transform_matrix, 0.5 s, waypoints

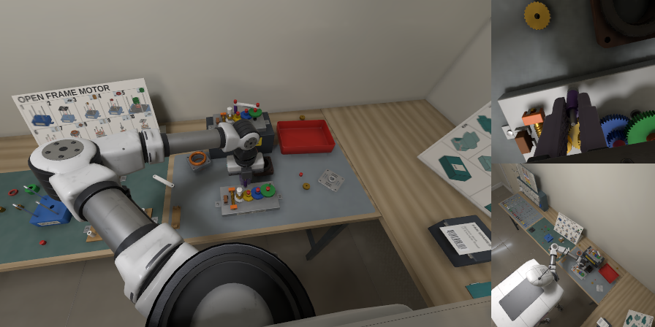R 634 -69 59, 0 0 -100, -2 -100 0, 12. Base. Head -9 52. Camera 244 -11 663, 61 -9 -79, -15 -99 0
matrix: 1.000 -0.017 -0.002 0.634 -0.017 -1.000 -0.004 -0.069 -0.002 0.004 -1.000 0.059; gripper: 0.012
base: 0.000 0.000 0.000
head: -0.150 0.909

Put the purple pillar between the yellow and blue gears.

matrix: 1.000 -0.017 -0.002 0.634 -0.017 -1.000 -0.004 -0.069 -0.002 0.004 -1.000 0.058; gripper: 0.027
head: -0.151 0.909
